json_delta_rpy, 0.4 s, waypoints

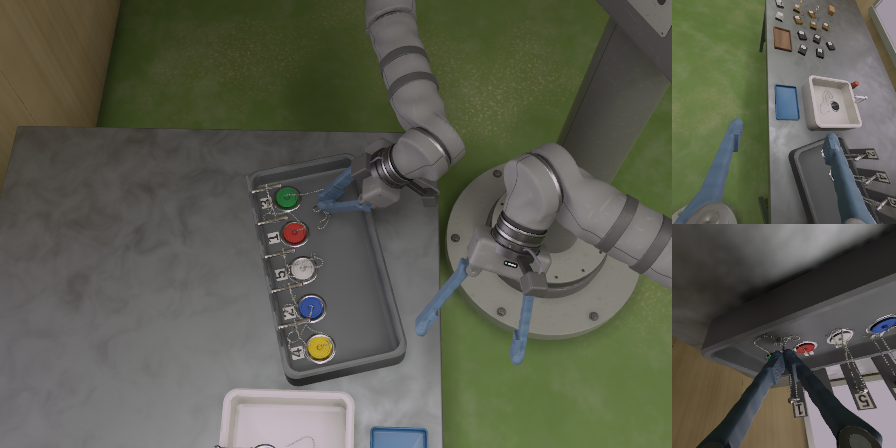R 643 -21 70, 54 -35 -77, 55 83 1, 0. L 608 328 211, 55 35 -76, 71 -67 21, 124. Camera 905 540 1278, -19 -39 -90, -87 49 -3

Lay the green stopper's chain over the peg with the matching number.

{"right": {"position": {"x": 22.5, "y": -13.3, "z": 122.9}, "rotation": {"roll": 1.0, "pitch": -4.7, "yaw": -0.5}, "grip": 0.01}, "left": {"position": {"x": 0.1, "y": -0.3, "z": 0.0}}}
